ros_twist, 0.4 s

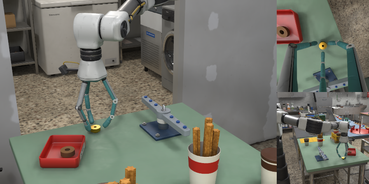R 619 -165 27, 0 0 -100, -76 -65 0, 44, tips 0 -29 199, 24 14 200, -24 14 200. Base. Camera 784 867 522, -26 -90 -36, -96 28 -1

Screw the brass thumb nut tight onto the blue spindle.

twist: {linear: {x: 0.000, y: -0.001, z: -0.018}, angular: {x: 0.00, y: 0.00, z: 0.00}}
gripper: {position: 0.034}
thumb: {thumb_x: 0.000, thumb_y: 0.007, thumb_z: -0.001}
index: {index_x: -0.009, index_y: -0.004, index_z: -0.003}
middle: {middle_x: 0.008, middle_y: -0.005, middle_z: -0.003}
cmd_vel: {linear: {x: 0.000, y: 0.000}, angular: {z: 0.000}}
